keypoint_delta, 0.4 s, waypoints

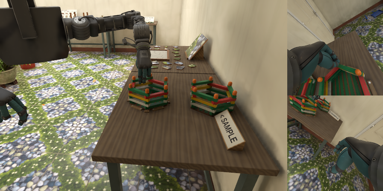R -418 326 449, 0 100 0, 100 0 -10, 61, tips 15 9 125, 23 84 125, 7 84 125, -10 40 66. L -11 332 751, -1 100 0, -15 0 99, 0, tips 16 -43 124, 24 -51 125, 6 -49 124, -10 -42 59. Base. Camera 1280, 0 48 88, 100 1 0

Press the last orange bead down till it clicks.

R500500500t500500500i500500500m500500500r500500500 L522506482501499500502499500t500497499i499503499m500500500r500499498 B500500500
